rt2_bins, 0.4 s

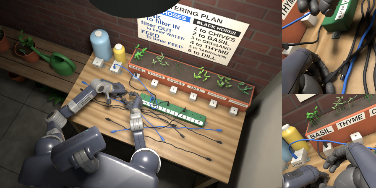R 504 -46 967, 48 71 -51, 81 -58 -5, 28, tips 15 25 124, 24 68 125, 7 68 125, -10 40 66, -21 39 59. L 556 20 845, -1 0 -100, -50 86 0, 3, tips 18 -33 106, 18 -59 107, 6 -44 71, -10 -40 63, -21 -39 57. Base. Camera -111 -236 2372, 42 7 -91, 14 -99 -2

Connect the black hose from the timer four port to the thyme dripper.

0 129 130 127 128 128 128 180 128 128 128 128 128 128 128 128 128 128 128 128 128 128 128 128 127 132 126 129 129 255 129 125 127 129 130 127 128 128 125 128 128 126 128 128 126 128 128 128
